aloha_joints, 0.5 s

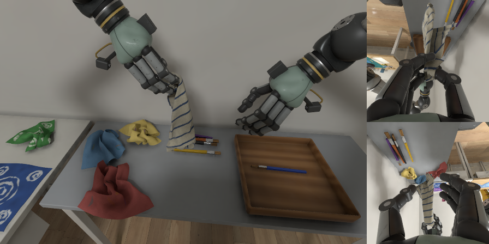R joints 132 53 -112 111 -51 44 -12, 493 -117 276, 0 61 -79, -100 0 0, 50, tips 0 -34 145, 23 33 146, 0 33 147, -23 33 147. L joints 134 43 -102 103 -60 49 -8, 492 73 353, 0 -58 -81, 100 -1 0, 0, tips 0 4 145, 23 6 144, 0 -10 150, -23 5 144. Torso joints 617. Base. Camera 138 7 552, 75 7 -65, 9 -100 0
[2.342, 0.758, -1.783, 1.794, -1.041, 0.861, -0.146, 0.00, 0.000, 0.004, 0.145, 0.023, 0.006, 0.144, 0.000, -0.010, 0.150, -0.023, 0.005, 0.144, 2.312, 0.924, -1.954, 1.939, -0.896, 0.769, -0.203, 0.40, 0.000, -0.034, 0.145, 0.023, 0.033, 0.146, 0.000, 0.033, 0.147, -0.023, 0.033, 0.147, 0.617, 0.000, 0.000, 0.000]

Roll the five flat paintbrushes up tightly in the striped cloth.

[2.315, 0.778, -1.750, 1.791, -1.005, 0.866, -0.118, 0.00, 0.000, -0.007, 0.138, 0.023, 0.006, 0.143, 0.000, 0.005, 0.143, -0.023, 0.005, 0.144, 2.189, 1.014, -1.953, 1.993, -0.777, 0.701, -0.226, 0.40, 0.000, -0.034, 0.145, 0.023, 0.032, 0.146, 0.000, 0.033, 0.146, -0.023, 0.033, 0.147, 0.617, 0.000, 0.000, 0.000]
